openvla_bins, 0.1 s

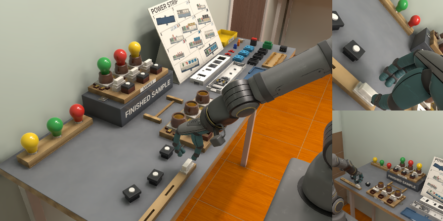R 54 107 783, 0 84 54, -85 -29 44, 23, tips 13 22 105, 20 57 106, 5 57 105. Base. Camera 578, 0 -84 -54

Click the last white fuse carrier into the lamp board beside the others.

128 128 128 128 128 128 72 128 128 128 128 128 128 128 128 128 128 128 128
